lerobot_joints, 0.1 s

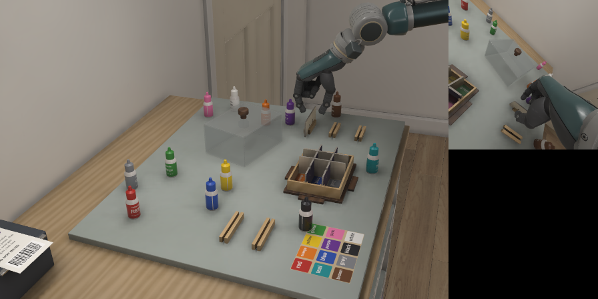R joints 76 89 -85 109 76 -46 19, 494 -387 89, 1 1 -100, 99 12 1, 16, tips 15 25 124, 15 68 125, 7 43 74, -10 40 66, -22 39 59. Torso joints 634. Base. Camera 222 691 596, 37 -79 -48, -92 -40 -5
{"j1.pos": 76.5, "j2.pos": 89.0, "j3.pos": -84.9, "j4.pos": 109.2, "j5.pos": 75.8, "j6.pos": -45.8, "j7.pos": 19.1, "grip.pos": 16, "thumb_x.pos": 14.5, "thumb_y.pos": 25.2, "thumb_z.pos": 123.9, "index_x.pos": 15.1, "index_y.pos": 68.3, "index_z.pos": 125.4, "middle_x.pos": 6.6, "middle_y.pos": 43.5, "middle_z.pos": 73.9, "ring_x.pos": -9.9, "ring_y.pos": 40.1, "ring_z.pos": 66.2, "little_x.pos": -21.6, "little_y.pos": 39.1, "little_z.pos": 59.3, "t1.pos": 633.8, "forward.pos": 0.0, "left.pos": 0.0, "turn_left.pos": 0.0}

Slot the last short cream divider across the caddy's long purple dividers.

{"j1.pos": 75.7, "j2.pos": 88.1, "j3.pos": -84.8, "j4.pos": 105.9, "j5.pos": 73.1, "j6.pos": -46.4, "j7.pos": 23.2, "grip.pos": 16, "thumb_x.pos": 14.5, "thumb_y.pos": 25.4, "thumb_z.pos": 123.9, "index_x.pos": 14.5, "index_y.pos": 67.7, "index_z.pos": 125.2, "middle_x.pos": 6.6, "middle_y.pos": 43.6, "middle_z.pos": 74.2, "ring_x.pos": -10.0, "ring_y.pos": 40.1, "ring_z.pos": 66.4, "little_x.pos": -21.4, "little_y.pos": 39.1, "little_z.pos": 59.4, "t1.pos": 633.8, "forward.pos": 0.0, "left.pos": -0.1, "turn_left.pos": 0.0}
